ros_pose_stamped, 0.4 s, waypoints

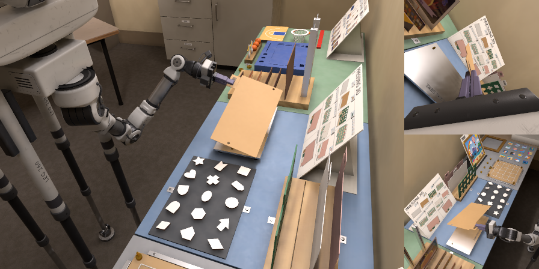R 569 438 188, 96 -1 -27, 26 -28 92, 1. Base. Camera 896 -564 786, -33 70 -63, 93 37 -8
pose: {position: {x: 0.5689, y: 0.4375, z: 0.1878}, orientation: {x: 0.639, y: 0.475, z: 0.483, w: 0.364}}
gripper: {position: 0.0007}
base: {forward: 0.0000, left: 0.0000, turn_left: 0.000}

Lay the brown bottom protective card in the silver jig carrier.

pose: {position: {x: 0.5504, y: 0.4840, z: 0.0978}, orientation: {x: 0.554, y: 0.523, z: 0.469, w: 0.446}}
gripper: {position: 0.0000}
base: {forward: -0.0004, left: 0.0003, turn_left: 0.000}
